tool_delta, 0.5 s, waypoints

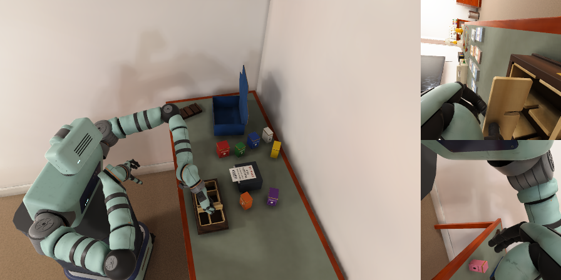R -304 969 662, 48 86 18, -35 0 94, 70, tips 13 -1 105, 18 81 106, 3 81 105. L 12 1101 578, 59 81 8, -19 3 98, 0, tips 14 -31 90, 16 -45 92, 6 -38 52. Base. Camera 1956, 0 75 66, 100 0 0

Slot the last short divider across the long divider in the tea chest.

R500500500500500500499t500500500i500500500m500500500 L501503503510496489500t503484489i503515489m500500500 B500500500
